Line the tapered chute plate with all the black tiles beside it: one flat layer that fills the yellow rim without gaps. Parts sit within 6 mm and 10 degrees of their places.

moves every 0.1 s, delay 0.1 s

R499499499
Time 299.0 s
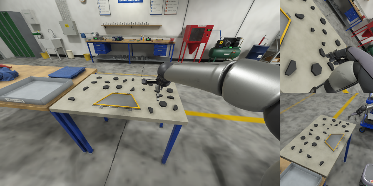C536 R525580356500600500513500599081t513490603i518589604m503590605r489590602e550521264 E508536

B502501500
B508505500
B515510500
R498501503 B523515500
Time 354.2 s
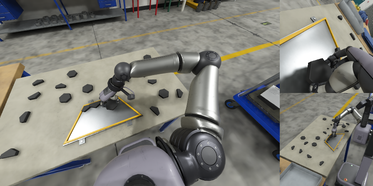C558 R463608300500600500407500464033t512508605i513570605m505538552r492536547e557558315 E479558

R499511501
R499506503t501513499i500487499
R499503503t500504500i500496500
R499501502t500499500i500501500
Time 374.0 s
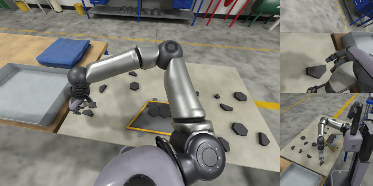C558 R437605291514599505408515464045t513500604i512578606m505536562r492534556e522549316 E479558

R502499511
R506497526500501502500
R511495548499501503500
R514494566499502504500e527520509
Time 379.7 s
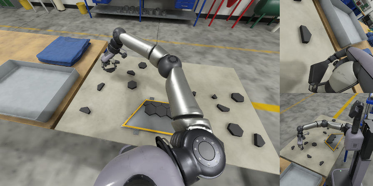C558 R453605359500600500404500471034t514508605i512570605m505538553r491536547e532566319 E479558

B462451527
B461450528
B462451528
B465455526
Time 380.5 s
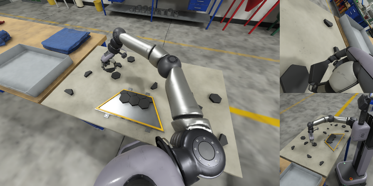C558 R452604360500600500404500471034t514508605i512570605m505538553r491536547e528566320 E479558

hold
hold
hold
hold
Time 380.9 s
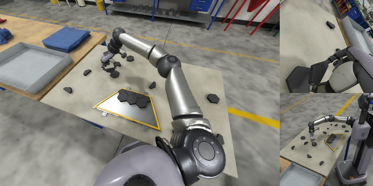C558 R453605359500600500404500471034t513508605i512570605m505538553r491537547e529566319 E479558

Rt499514499
hold
hold
R501497489500497499500
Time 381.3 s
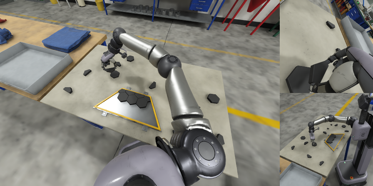C558 R453605360500600500404500471034t512508605i512570605m505538553r491537547e529566320 E479558

R504495477501494498500
R507493459502489496500
R510492444503486495500
R512494433503483494500e531491498
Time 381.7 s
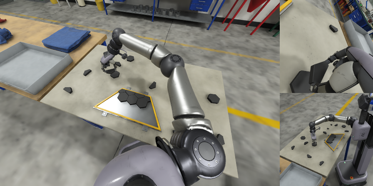C558 R454603352502600501407503464033t512508605i512571605m505538553r491537547e535563320 E479558

R514498428503481494500e527492498
R514503427503481494500e522495498
R514506429503481494500e519494497
R512509437503483494500e513497498
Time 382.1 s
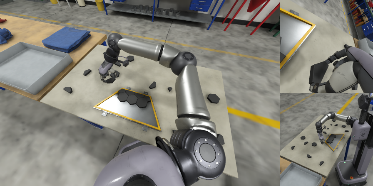C558 R458603331508600506416510447033t512508605i512571605m505538553r491537547e543561319 E479558

R510508448502486495500
R506506466501491497500
R503503482
hold
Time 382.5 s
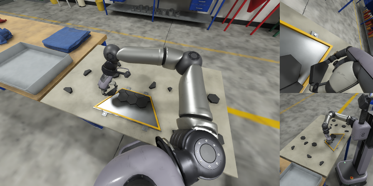C558 R462606316511599510425515436033t512508605i512571605m505538553r491537547e545561319 E479558

hold
hold
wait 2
R501502498
R503504497
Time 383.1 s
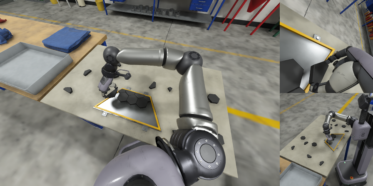C558 R462606315511599510425515435033t512508605i512571605m505538553r491537547e545561319 E479558

R503507498501501500500
R502509498
R501511499
R500512499
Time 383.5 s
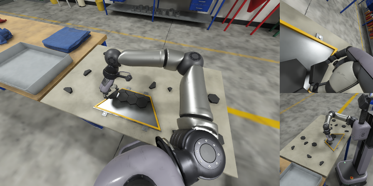C558 R463609314511599511425516436033t512508605i512571605m505538553r491537547e547561319 E479558

R502509502
R505506505t501510499i501490499
Rt500503500i500497500
Rt500499500i500501500
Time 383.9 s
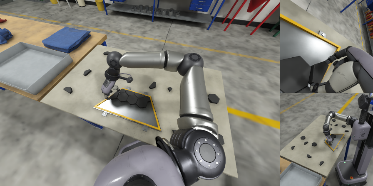C558 R464612316511599511425516436034t512507604i512571605m505538553r491537547e548562318 E479558

Rt500498500i500502500
Rt500497500i500503500
Rt500496500i500504500
Rm500500502r500499502
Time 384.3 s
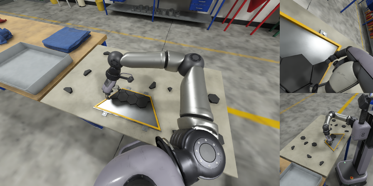C558 R464612316511599511425516436039t512504605i512574605m505538553r491537547e548563318 E479558

Rm500499505r500498505
Rt501499500i501501500m500500505r501498505
Rm500500505r501498505
Rm500500505r500499504
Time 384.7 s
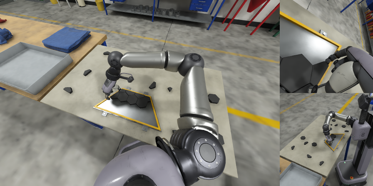C558 R464612316511599511425516436042t512502604i512577605m505537558r492534552e548563318 E479558

Rr500500503
hold
Rr500500501
hold
R500498499t500498500i500502500
R500492499
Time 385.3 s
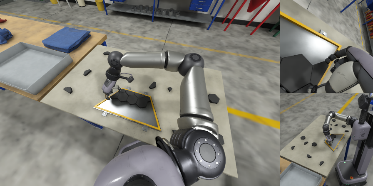C558 R464612316511599511425516436042t513502605i513577605m505537562r492534555e548563318 E479558

R499485501500501500500
R498483511499506500500
R497485525499514501500e502497499
R495488547498525502500e503500499
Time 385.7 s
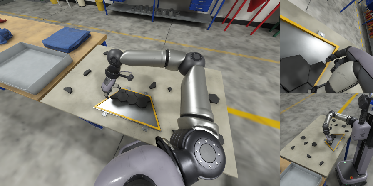C558 R464608318512599510423515438045t513500605i513579605m505537562r492534555e548561318 E479558

R494490566498535504500e500501500
R493492578498542505500e496501501
R493495584499545505500e492499501
R494499586500546505500e487501502
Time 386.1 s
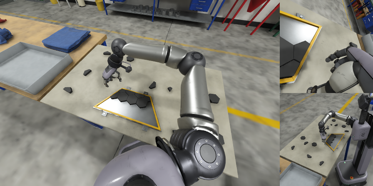C558 R462605337510599503405511470045t513500605i513579605m505537562r492534555e547561318 E479558

R494502586501547506500
R494505586501547506500
R493508583502546506500
R494508573503540505500
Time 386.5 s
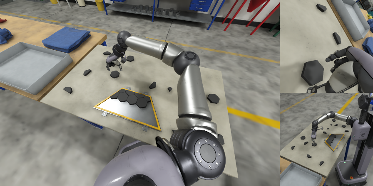C558 R460605365505600498402505520045t513500605i513579605m505537562r492534555e539561319 E479558

R495507559503533504500
R497504538503522502500
R498502520
hold
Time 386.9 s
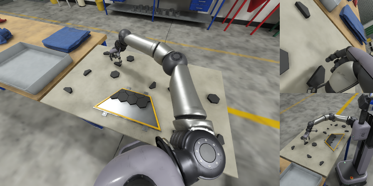C558 R459608382500600499415501552045t513500605i513579605m505537562r492534555e531562319 E479558

hold
hold
hold
R500509499e502509501
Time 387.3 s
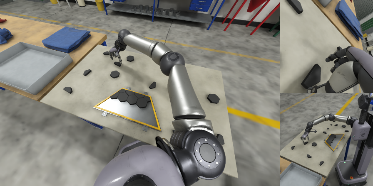C558 R459608384500600500416500554045t513500605i513579605m505537562r492534555e531562319 E479558

R500517498500500501500t500504500i500496500e503511502
R501520498t500505500i500495500e504512502
R500515499i500495500
R500509498500500500500t500504500i500495500
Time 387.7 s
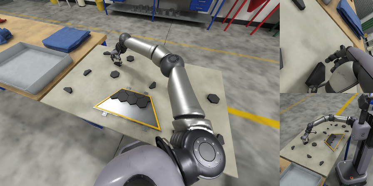C558 R459613384500600500416500554038t513504604i513574605m505537562r492534555e531565320 E479558

Rt500504500i500495500
Ri500495500
Rt500501500i500498500
Rt500505500i500493500m500500499r500500499
Rt501511500i501488500m500500497r500500497
Rt501513499i501487499
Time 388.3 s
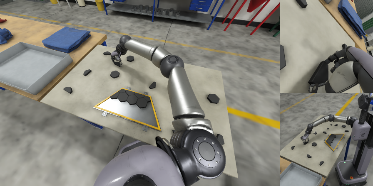C558 R459615384500600500416500554035t512506604i512571605m505537562r492534555e532566320 E479558

Rt501514499i501486499m500500497
Rm500500497r500500498
Rr500500498
R499498499m500500497r500500498
R499492499
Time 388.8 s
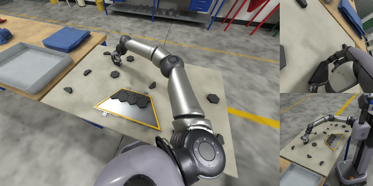C558 R459615384500600500416500554033t513507605i512570606m505537557r492534551e532566320 E479558

R500484497500499500500m500500498r500500498
R506475488500492499500m500500498
R514471476500482499500
R527475457499467498500m500501498r500501498
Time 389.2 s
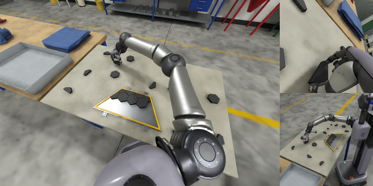C558 R461609381500600500412500548034t513507605i512570606m505537554r492534549e535563320 E479558

R537482440499454497500e553500495
R544488428499445496500e556505492
R548491423500440496500e554507489
R549493420500439496500t500513499r500501499e546507489
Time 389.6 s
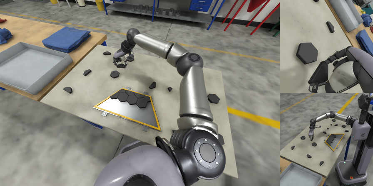C558 R473604361504600501400504498034t513507605i512570606m505538553r492535547e551563318 E479558

R549495420501438496500e542506487
R549497419501438496500e538506486
R550499420501438496500
R550501419502438496500
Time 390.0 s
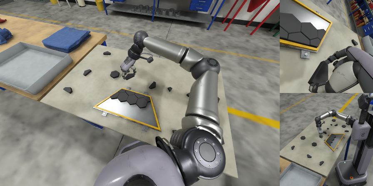C558 R488603337506600507423509437034t512507605i512570606m505538553r492536546e564565313 E479558

R550503420502438497500
R550504420503438497500
R550506422503439497500e529506482
R544506431502446498500
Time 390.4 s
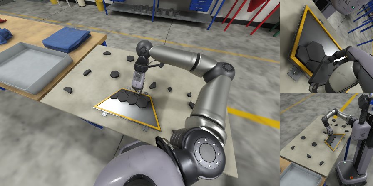C558 R504605312502599514479514403034t512507605i512570606m505538553r492536546e574565308 E479558

R536505444502456499500
R523504463501472499500
R512502480500485499500
hold
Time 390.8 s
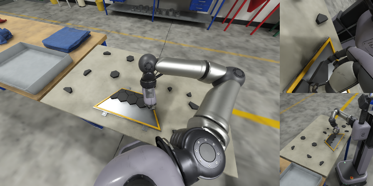C558 R513606299497599516517517403034t512507605i512570606m505538553r492536546e579566304 E479558

hold
hold
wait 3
R499500500
hold
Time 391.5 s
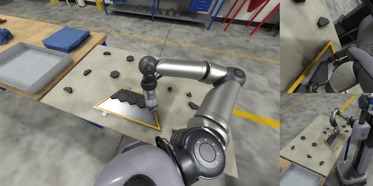C558 R513606298497599515518516403034t512507605i512570606m505538553r492536546e579566304 E479558

hold
R499505499
R500510499
R500514499500499499500
R500513499
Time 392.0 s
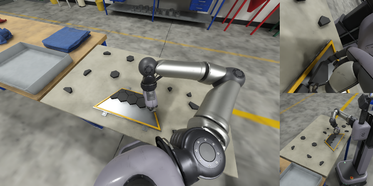C558 R513609298497599515519516403034t512507605i512570606m505538553r492536546e579567304 E479558

R499510501
R499506503500500500500t500510499i501490499
Rt500503500i500497500
Rt500499500i500501500
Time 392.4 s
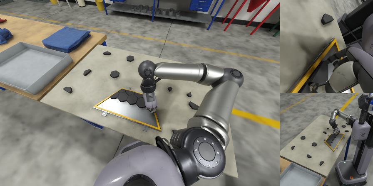C558 R513611299498599515519515403035t512507604i512570605m505538553r492536546e579568304 E479558

Rt500498500i500502500
Rt500497500i500503500
Rt500496500i500504500
Rt500497500m500499502r500499502
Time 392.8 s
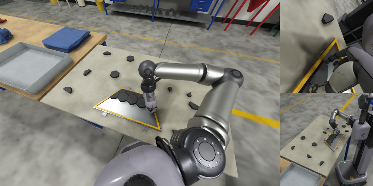C558 R513611299497599515519515403039t512504604i512574605m505538553r492536546e579568304 E479558

Rm500499506r500499504
Ri500501500m500498506r500498505
Rm500499506r500499505
Rm500500504r500500505
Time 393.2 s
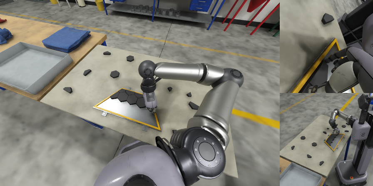C558 R513611299497599515519515403041t512502604i512576605m505536559r492534552e579568304 E479558

Rm500501503
hold
Rr500500501
hold
R500498499t500498500i500503500
R500492499
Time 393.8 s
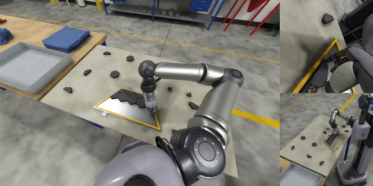C558 R513611299497599515519515403042t512502604i512576605m505537562r492534555e579568304 E479558

R500485501500501500500
R501482510499507500500
R502484523497515500500
R505487543495528500500
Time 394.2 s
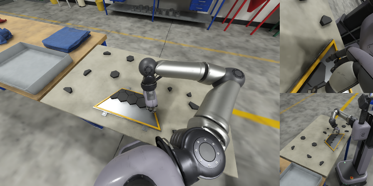C558 R514607300498599515516515402045t512500604i512579606m505537562r492534555e580566304 E479558

R508491561493539500500
R510497572491547501500
R511504575491549502500
R510508568493544503500e500508501
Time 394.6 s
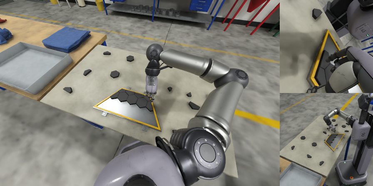C558 R516605318502600506475507403045t512500604i512579606m505537562r492534555e581567303 E479558

R509510555495536503500
R506508536498524502500
hold
hold
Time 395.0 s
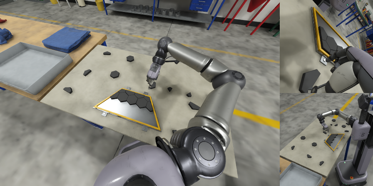C558 R519608335500600500441500419045t512500604i512579606m505537562r492534555e581569303 E479558

hold
hold
R499499499500500500500
R499501499
R499509499
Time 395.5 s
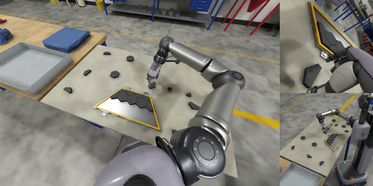C558 R519608336500600500439500421045t512500604i512579606m505537562r492534555e581569303 E479558

R499517499t500504500i500497500
R500519499t500505500i500496500
R500515499t500505500
R500509499t500504500i500496500
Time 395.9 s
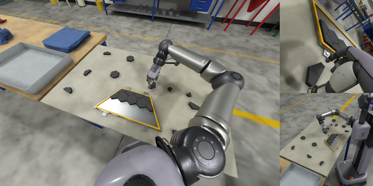C558 R519613336500600500439500421040t512503604i512576605m505537562r492534555e581570303 E479558

R499504499t500504500i500496500
Rt500504500i500496500
Rt500504500i500496500
Rt501502500i501498500
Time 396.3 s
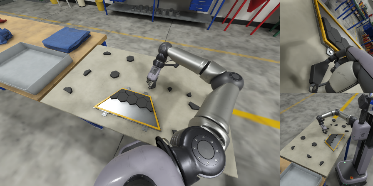C558 R519615336500600500439500421035t513507604i513572605m505537562r492534555e581571303 E479558

Rt501507500i501493500m500500499r500500499
Rt501512499i501488499m500500497r500500497
Ri501488499
Rt500514499i501486499m500500497
Rm500500497r500500498
R499498499r500500498
R500491500m500500497r500500498
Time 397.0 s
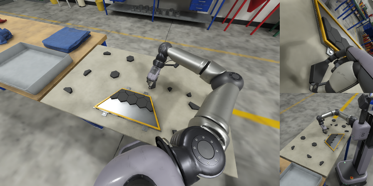C558 R519615336500600500439500421033t513508604i513571605m505537557r492534552e581571303 E479558

R498483499
R488475494501501499500t501514499m500500498r500500498
R474471488501502498500m500500498
R453474478502504498500
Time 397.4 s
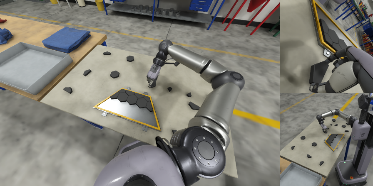C558 R517610335500600500439500421033t512508604i513571605m505537555r492534549e580569303 E479558

R436481470503505497500m500501498r500501498e477492517
R423488464504506497500e468493522
R418492461504507497500
R416496460504508497500
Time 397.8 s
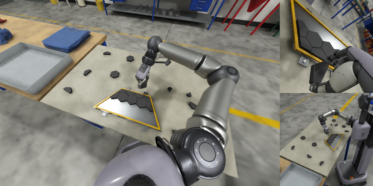C558 R498604327504600504435505424034t512508605i513571605m505538553r492535547e571566310 E479558

R415499460504508497500r500501499
R415503460504508497500e435488523
R417506461504507497500
R427507465503506497500
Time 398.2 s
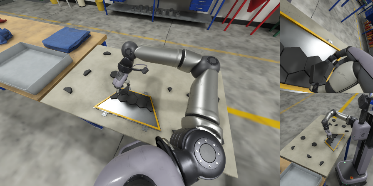C558 R472604315509599508429512431034t512508605i513571605m505538553r492536546e552561317 E479558

R440507471503505498500
R461505481502504499500
R479503489
hold
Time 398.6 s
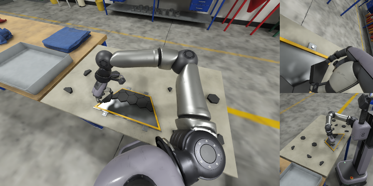C558 R455606307512599510426516435034t512508605i513571605m505538553r492536546e538559319 E479558

hold
R499499499
hold
R499500499
R499505500
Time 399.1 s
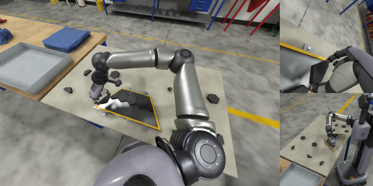C558 R453606306512599510425515435034t512508605i513571605m505538553r492536546e538559319 E479558

R499510500501501500500
R499513500
R500513500e501508501
R501510501
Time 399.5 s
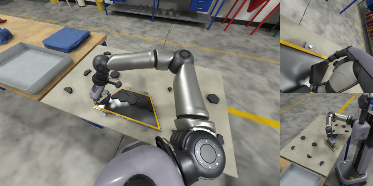C558 R453610306512599511425516436034t512508605i513571605m505538553r492536546e537560319 E479558

R502506503t501511499i500490499
Rt501504500i500496500
Rt500499500i500501500
Rt500498500i501502500
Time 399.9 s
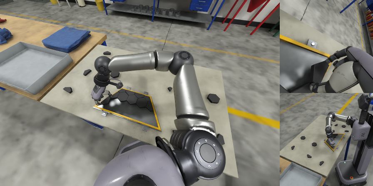C558 R454611307512599511425516436035t513507605i512572605m505538553r492536546e538561319 E479558

Rt499497500i500503500
Rt500496500i500504500
Rt500496500m500499504r500499504
Rm500498506r500499505
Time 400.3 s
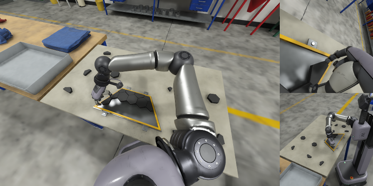C558 R454611307512599511425516436041t512504605i513576605m505538553r492536547e538561319 E479558

Rm500499507r500500506
Rm500500505r500499505
Rm500500504r500499504
hold
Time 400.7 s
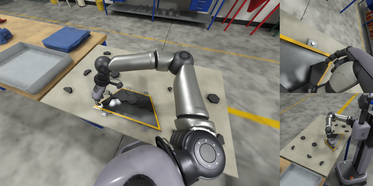C558 R454611307512599511425516436042t513502605i513577605m505536561r492534554e538561319 E479558

hold
R500492499t500498500i500502500
R500485501500501500500
R501482511499505501500
R502484524498511502500
